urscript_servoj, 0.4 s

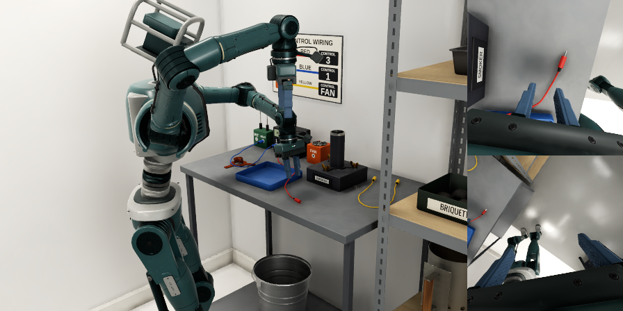R joints -14 132 37 95 -47 101 -152, 383 -327 441, 0 0 -100, 0 -100 0, 110. L joints 81 37 -94 103 79 -72 12, 463 102 86, 10 -16 -98, -82 -57 1, 32. Torso joints 478. Base. Camera 223 -1622 752, 1 95 -32, 100 -3 -5
servoj([-0.2442, 2.3043, 0.6466, 1.6504, -0.8254, 1.7604, -2.6522]) # right
rq_move(0) # right
servoj([1.4121, 0.6484, -1.6327, 1.7995, 1.3772, -1.2585, 0.2060]) # left
rq_move(180) # left
set_torso([0.478])
set_base([0.000, 0.000, 0.0000])

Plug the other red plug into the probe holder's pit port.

servoj([-0.2442, 2.3053, 0.6474, 1.6496, -0.8241, 1.7610, -2.6518]) # right
servoj([1.3825, 0.4825, -1.6638, 1.7048, 1.3566, -1.2162, 0.1604]) # left
set_base([0.000, 0.000, -0.0001])
